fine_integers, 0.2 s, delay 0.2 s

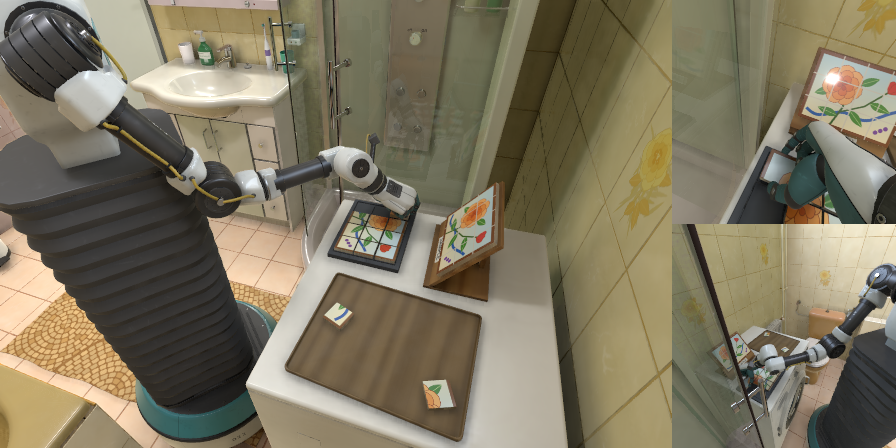R 613 -285 41, 29 26 -92, 66 -75 0, 28, tips 15 16 124, 15 74 125, 7 45 63, -10 42 56, -22 42 51. Base. Camera 108 -892 674, 34 67 -66, 88 -48 -4
61327,-28472,4085,-27557,-10429,-5633,2821,1525,1644,12431,1484,7414,12513,669,4518,6277,-1001,4237,5602,-2192,4180,5092,0,0,0

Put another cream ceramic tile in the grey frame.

61500,-28329,2943,-27547,-10408,-5499,1291,1623,3142,12220,1709,5955,12231,670,4520,6269,-1051,4189,5664,-2122,4103,5150,4,21,0
